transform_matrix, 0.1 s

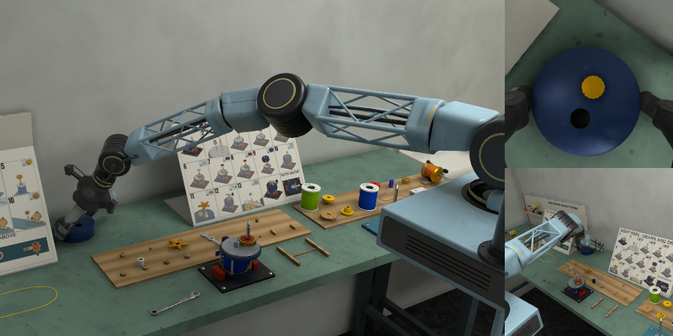R 1025 409 25, 48 19 -86, 44 -90 5, 100, tips 0 -65 176, 30 117 164, 0 58 178, -30 119 162. Base. Camera -475 1153 926, 68 -62 -40, -65 -75 7
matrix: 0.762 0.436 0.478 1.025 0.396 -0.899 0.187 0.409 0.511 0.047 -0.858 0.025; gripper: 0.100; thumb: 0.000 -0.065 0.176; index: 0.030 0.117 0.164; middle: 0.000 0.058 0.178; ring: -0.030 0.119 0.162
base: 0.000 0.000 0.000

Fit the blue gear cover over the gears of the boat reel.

matrix: 0.762 0.436 0.479 1.023 0.397 -0.899 0.187 0.408 0.512 0.048 -0.858 0.036; gripper: 0.085; thumb: 0.000 -0.047 0.176; index: 0.030 0.110 0.169; middle: 0.000 0.034 0.176; ring: -0.030 0.111 0.168
